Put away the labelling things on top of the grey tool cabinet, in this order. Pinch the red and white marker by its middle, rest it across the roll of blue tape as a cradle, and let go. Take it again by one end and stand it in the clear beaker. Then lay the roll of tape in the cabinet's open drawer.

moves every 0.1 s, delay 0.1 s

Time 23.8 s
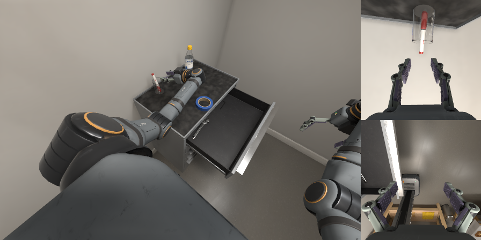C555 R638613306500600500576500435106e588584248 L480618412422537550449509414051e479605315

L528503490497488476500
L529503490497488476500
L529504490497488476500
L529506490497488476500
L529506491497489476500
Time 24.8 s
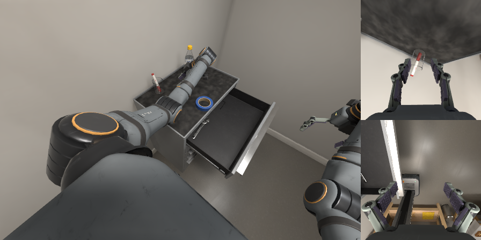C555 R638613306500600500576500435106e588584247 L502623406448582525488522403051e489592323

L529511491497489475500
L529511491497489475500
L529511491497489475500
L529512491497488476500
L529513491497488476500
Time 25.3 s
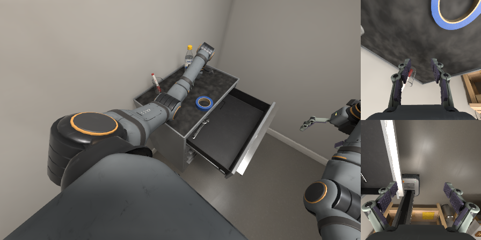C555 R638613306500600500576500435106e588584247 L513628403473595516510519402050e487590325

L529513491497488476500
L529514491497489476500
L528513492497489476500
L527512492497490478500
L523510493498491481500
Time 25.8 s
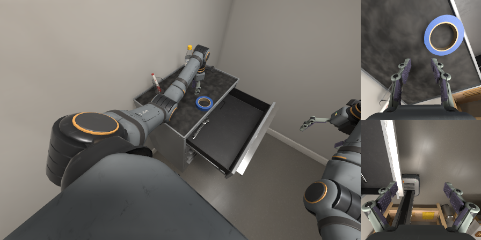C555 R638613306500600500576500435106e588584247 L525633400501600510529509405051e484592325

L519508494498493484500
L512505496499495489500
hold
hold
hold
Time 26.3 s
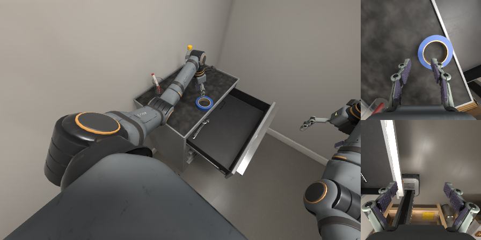C555 R638613306500600500576500435106e588584247 L532636399519598508538500408051e481595324

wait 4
L499500499
hold
hold
hold
L502510499
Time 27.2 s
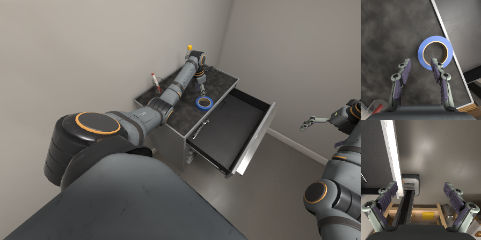C555 R638613306500600500576500435106e588584247 L532637399520598508539500408051e480595324

L504521500
L507531501
L507534502
L507530502501500500500
L505524501
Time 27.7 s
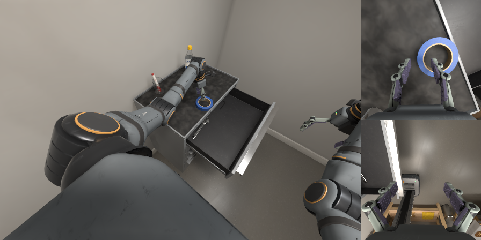C555 R638613306500600500576500435106e588584247 L534646400520598508539499408051e482595324

L503515500
hold
hold
hold
hold
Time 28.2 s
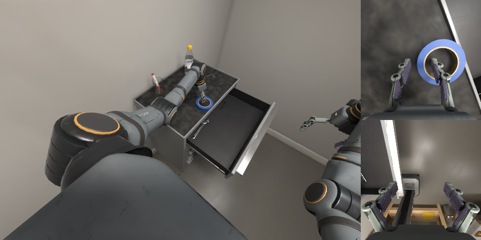C555 R638613306500600500576500435106e588584247 L535651400520598508539500408051e484594323

hold
L499499498500500500460
L499499498500500500460
L499499498500500500460
L499498498500500500460
L499498499500500500466
hold
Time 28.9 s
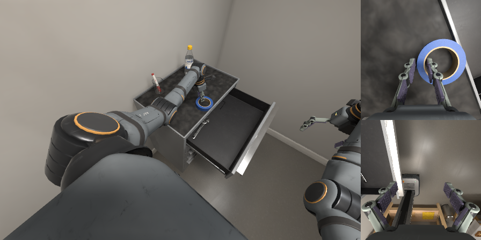C555 R638613306500600500576500435106e588584247 L535651400520598508539500408021e484594323

hold
L500498498
L501489497
L502473495
L508460486
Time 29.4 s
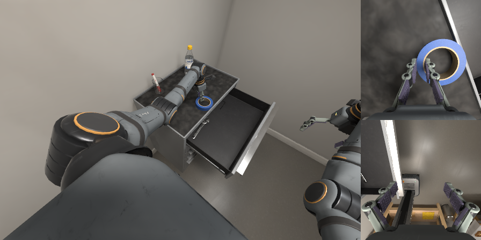C555 R638613306500600500576500435106e588584247 L535651400520598508539500408018e484594323

L518457472500499500500
L529465457
L538477446500498500500
L543488440499498500500
L545495438499498500500
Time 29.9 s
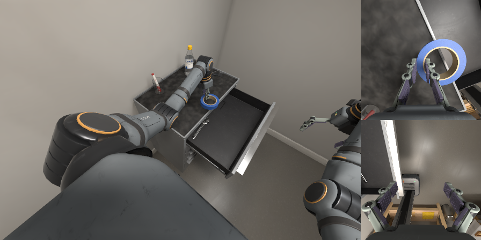C555 R638613306500600500576500435106e589584247 L542638391520598510539501408018e486599318

L545501438
L544509440499498500500
L540523446
L534539457
L527553468
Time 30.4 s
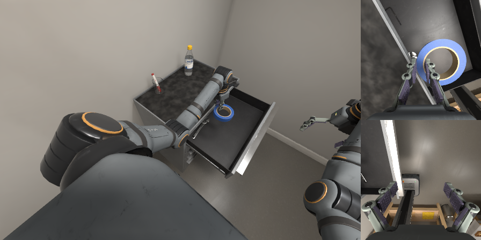C555 R638613306500600500576500435106e588584248 L559640369519598510542501409018e496606304

L521564476
L517567481
L514567484
L512560486
L510550488
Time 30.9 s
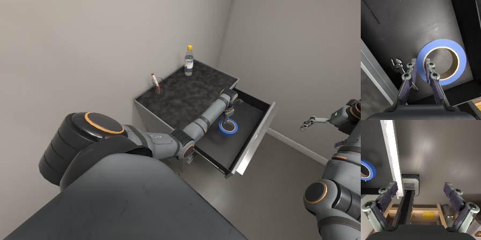C555 R638613306500600500576500435106e588584248 L568663359519598509542500409018e500608295

L507536491
L503521494
hold
L499502499
hold
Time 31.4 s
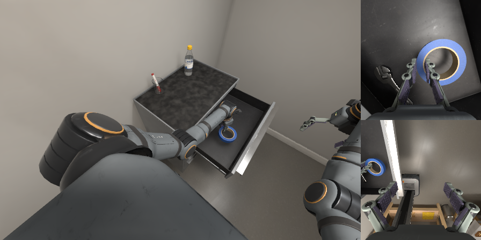C555 R638613306500600500576500435106e588584248 L571677356519598509542500409018e501607295

hold
hold
L499510499
L499520499
L498526499
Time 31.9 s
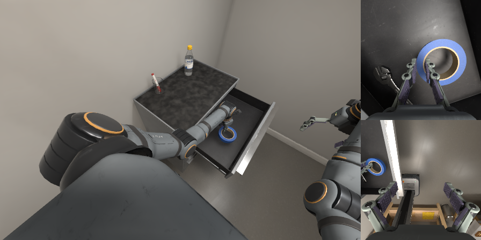C555 R638613306500600500576500435106e588584248 L571679356519598509542500409018e502607296

L499523500
L498515499
L498507499
hold
hold
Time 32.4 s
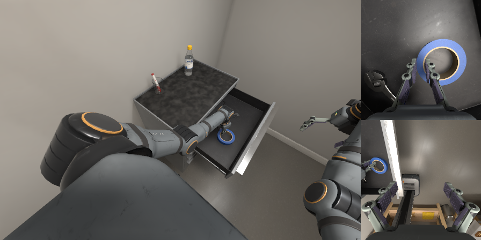C555 R638613306500600500576500435106e588584248 L571686356519598509542500409018e503604298

hold
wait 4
L498497500
hold
hold
L499498499500500499540
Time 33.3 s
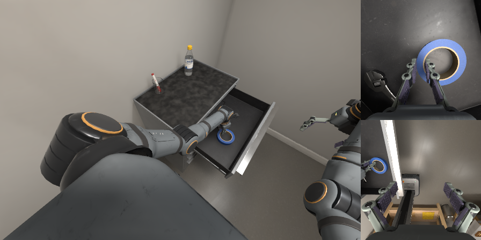C555 R638613306500600500576500435106e588584248 L571686357519598509542500409018e503604299

L499497499500500500540
L499497499500500500540
L498496498500500500540
L498497498500500500540
L498497498500500500540
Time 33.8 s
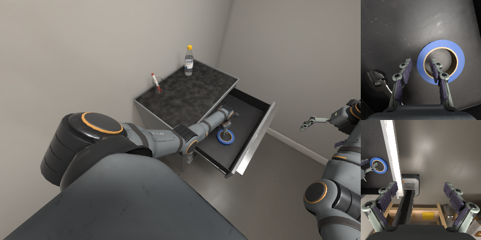C555 R638613306500600500576500435106e588584248 L571686357519598509542500409053e503604299

L499496499500500500540
L499493499500500500532
L498483498
L496470498
L494453497
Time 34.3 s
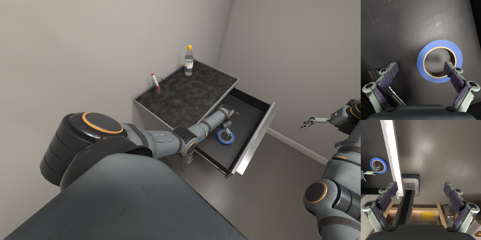C555 R638613306500600500576500435106e588584248 L571683357519598509542500409106e502605298

L493441496
L493435496
L493436496
L494444496
L495455497
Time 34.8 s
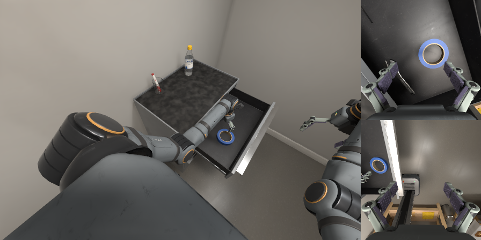C555 R638613306500600500576500435106e588584248 L569662356520597510542500409106e500609292

L496470498
hold
hold
hold
L499498499
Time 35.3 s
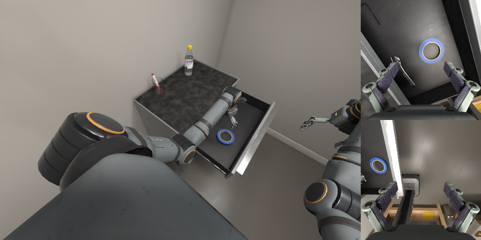C555 R638613306500600500576500435106e588584248 L568653355519598509542500409106e501609292

hold
hold
hold
hold
hold
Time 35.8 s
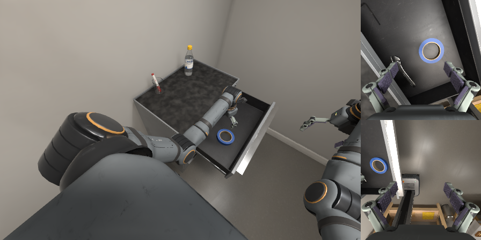C555 R638613306500600500576500435106e588584248 L568653355519598509542500409106e501609292

hold
hold
hold
hold
hold
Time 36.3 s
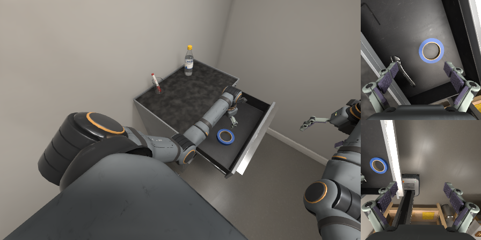C555 R638613306500600500576500435106e588584248 L568653355519598509542500409106e501609292

done
